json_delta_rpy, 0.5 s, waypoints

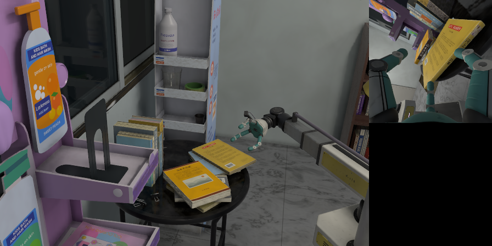R 635 221 86, -30 94 -15, 5 -15 -99, 104, tips 0 -60 147, 53 31 146, -51 30 147. Camera -711 1054 915, 83 -34 -44, -38 -93 1

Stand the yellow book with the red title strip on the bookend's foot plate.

{"arm": {"position": {"x": 0.0, "y": 0.1, "z": -42.6}, "rotation": {"roll": 0.8, "pitch": 0.3, "yaw": 0.0}, "grip": 0.74, "thumb": {"thumb_x": 0.0, "thumb_y": -0.1, "thumb_z": 0.0}, "index": {"index_x": -0.2, "index_y": -0.2, "index_z": 0.0}, "middle": {"middle_x": -0.4, "middle_y": -0.3, "middle_z": -0.1}}}
